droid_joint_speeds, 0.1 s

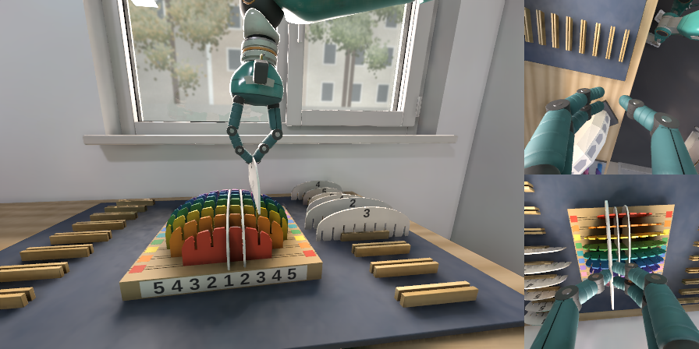R joints 123 23 -74 67 100 -91 -38, 516 105 186, -2 7 -100, -34 94 8, 0, tips 0 -8 145, 12 8 146, -12 7 147. L joints 126 143 -80 130 -68 104 -138, 244 477 259, 5 2 -100, -90 -44 -6, 20, tips 0 19 145, 12 -18 147, -12 -18 147. Torso joints 399. Base. Head 12 12. Camera 189 19 219, 96 20 -21, 21 -98 0

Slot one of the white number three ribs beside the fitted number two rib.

[-0.03, 0.03, 0.01, 0.03, 0.00, 0.03, -0.01, 1.00, 0.000, 0.000, 0.000, 0.000, 0.000, 0.000, 0.000, 0.000, 0.000, 0.00, 0.00, 0.00, 0.00, 0.00, 0.00, 0.00, 0.84, 0.000, 0.000, 0.000, 0.000, 0.000, 0.000, 0.000, 0.000, 0.000, 0.000, 0.000, 0.000, 0.00, 0.00, 0.00]
